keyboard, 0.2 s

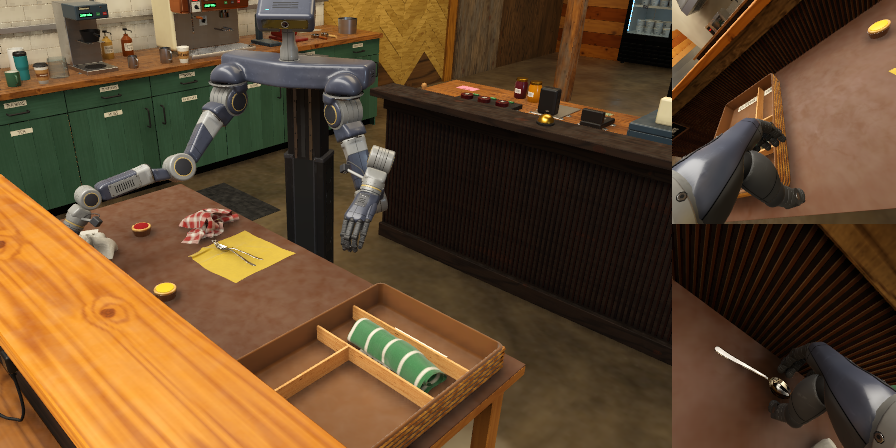R -823 947 1588, -1 100 -2, -70 -2 -71, 42, tips 15 18 124, 24 75 125, 6 76 125, -10 40 66, -22 39 60. L 57 790 1503, 0 100 0, 52 0 86, 75, tips 16 -2 124, 21 -92 125, 4 -92 125, -12 -93 121, -28 -94 108. Base. Camera 964, 0 44 90, 100 0 0

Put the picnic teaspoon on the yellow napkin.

R> f2 x1
